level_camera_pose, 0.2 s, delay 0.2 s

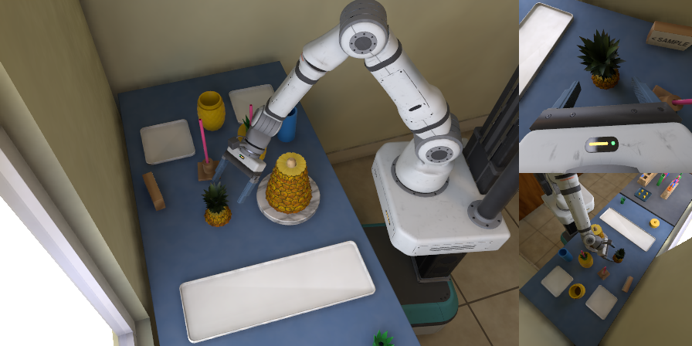R -88 1075 733, -48 73 -48, -71 -1 70, 95. Camera 1162, 0 81 59, 100 0 0
R478769433452573452429499570095

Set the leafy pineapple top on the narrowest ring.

R477770431452573452429499570095
